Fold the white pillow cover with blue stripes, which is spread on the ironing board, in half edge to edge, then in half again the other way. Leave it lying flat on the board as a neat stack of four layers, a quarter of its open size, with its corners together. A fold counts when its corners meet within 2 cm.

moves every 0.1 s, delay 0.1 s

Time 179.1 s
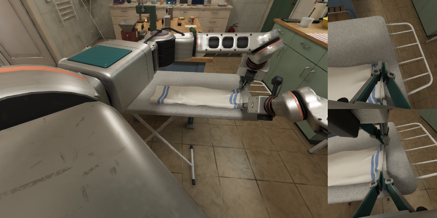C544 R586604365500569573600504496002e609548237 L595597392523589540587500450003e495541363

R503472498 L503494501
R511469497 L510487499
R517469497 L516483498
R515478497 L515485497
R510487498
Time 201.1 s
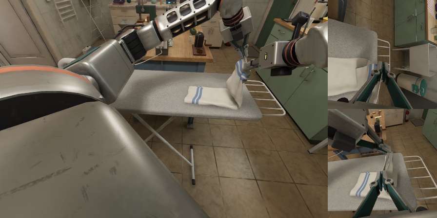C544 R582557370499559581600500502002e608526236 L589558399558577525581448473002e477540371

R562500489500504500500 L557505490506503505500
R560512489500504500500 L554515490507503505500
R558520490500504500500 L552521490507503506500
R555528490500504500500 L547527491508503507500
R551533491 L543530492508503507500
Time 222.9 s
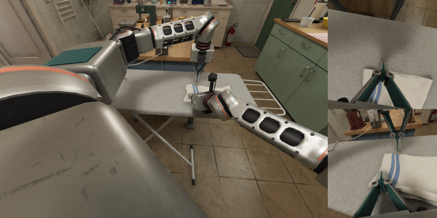C544 R532603382479552583597500525000e583555254 L543599415503599514599499486000e463543374

hold
hold
L502506499496500501500
L502510499493500501500
L502513497493500501500
L502512496
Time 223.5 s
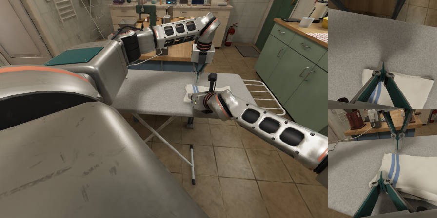C544 R532603382479552583597500525000e584555254 L543601415502599512599500486000e466543373

L500508493
L500504491
L499502490
L499501491
hold
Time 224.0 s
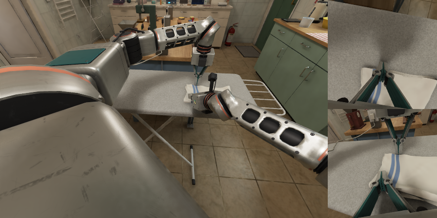C544 R532603382479552583597500525000e583555254 L544604412501600508599500486000e465544373

L499500497
hold
hold
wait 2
L500502500
L500503500
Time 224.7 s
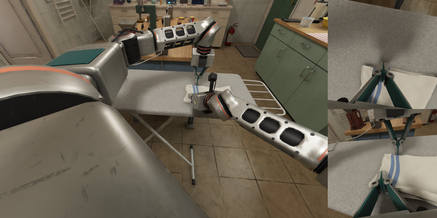C544 R532603382479552583597500525000e583555254 L543604411501600508599500486000e465545373

L499503500
L498502500
L497501500
L496501500
L496501500
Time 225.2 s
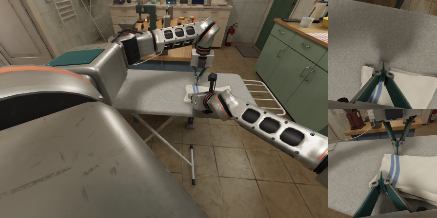C544 R532603382479552583597500525000e583555254 L543605411501600508599500486000e464545373

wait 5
L500502501
L499503501
L497503501
L495503501
L494503502
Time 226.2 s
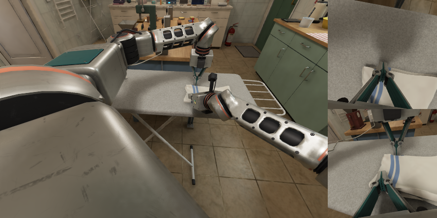C544 R532603382479552583597500525000e583555254 L542605411501600508599500486000e463545374

hold
hold
hold
hold
L497502502
L495502502
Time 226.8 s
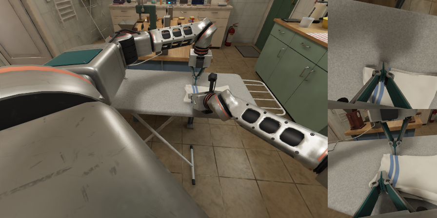C544 R532603382479552583597500525000e583555254 L541605411502600508599500486000e462545374

L493502503
L491502503
L491502503
L491502503
hold
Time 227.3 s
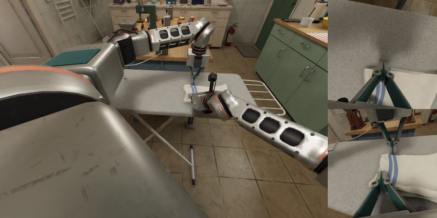C544 R531603382479552583597500525000e583555254 L538605412501600508599500486000e459545374

hold
hold
hold
R500498500
R500495500
R501489500
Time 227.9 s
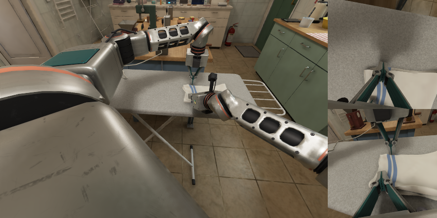C544 R531603382479552583597500525000e583555254 L537605412501600508599500486000e459545374

R502484498
R505478496
R509473492
R514471489
R517472488
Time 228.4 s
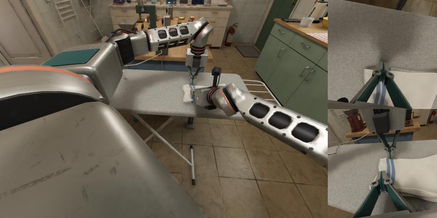C544 R533596380479552583597500525000e586551253 L537605412501600508599500486000e459545374

R514480490
hold
hold
hold
hold
hold
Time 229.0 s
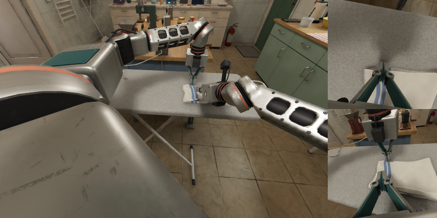C544 R537589377479552583597500525000e592546250 L537605412501600508599500486000e459545374

R500500501
hold
R500501501
R500501501
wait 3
L499500501
L499498501
L500495503
L501491504500500499500
L503485505500501496500
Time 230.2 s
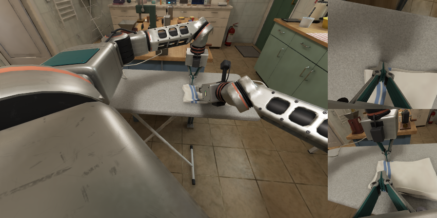C544 R538589377479552583597500525000e592546250 L537604413501600508599500486000e459545374

L505480503499501492500
L510479501498502487500
L517480497497503483500
L524484493497503480500
L531487491497504477500
